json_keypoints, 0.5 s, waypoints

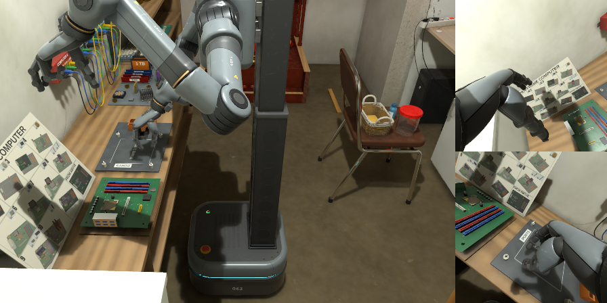R 331 140 74, -6 22 -97, 99 11 -4, 11, tips 17 27 124, 25 65 125, 6 44 75, -13 40 67. L 407 450 473, 0 0 -100, -100 0 0, 96, tips 17 13 122, 29 -106 123, 6 -107 125, -13 -40 67. Base. Camera 34 1249 872, 1 -80 -60, -100 0 0
{"right": {"points": [338.2, 113.4, 191.0, 315.5, 138.4, 74.8, 346.2, 141.8, 73.6], "thumb": [16.8, 27.2, 124.0], "index": [25.2, 65.3, 124.8], "middle": [5.6, 43.9, 74.9], "ring": [-13.1, 40.4, 66.5]}, "left": {"points": [407.0, 450.0, 592.7, 349.1, 449.8, 472.7, 465.1, 449.8, 472.8], "thumb": [16.8, 13.0, 121.8], "index": [29.1, -106.0, 123.5], "middle": [5.6, -107.0, 124.6], "ring": [-13.1, -39.9, 67.1]}, "base": [0.0, 0.0, 0.000]}

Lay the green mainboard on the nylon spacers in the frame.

{"right": {"points": [407.3, -35.9, 239.3, 388.2, -35.2, 119.8, 413.0, -16.7, 120.0], "thumb": [17.0, 27.3, 124.0], "index": [25.0, 65.4, 124.8], "middle": [5.6, 43.9, 74.4], "ring": [-13.2, 40.5, 66.1]}, "left": {"points": [407.5, 448.8, 593.0, 349.5, 448.8, 473.0, 465.5, 448.8, 473.0], "thumb": [16.9, 12.7, 121.9], "ring": [-13.5, -39.7, 67.6]}}
